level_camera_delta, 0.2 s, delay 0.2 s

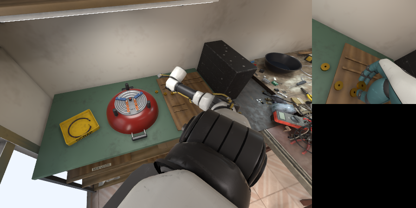R 112 649 679, 0 100 0, 5 0 100, 17, tips 15 31 124, 24 63 125, 6 64 125, -10 42 56, -22 42 51. Base. Head -51 51. Camera 732, 0 78 63, 100 0 0

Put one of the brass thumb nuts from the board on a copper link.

R463474479499463500485t500509497i499496499m500495498r500500501l501499501 B500500500
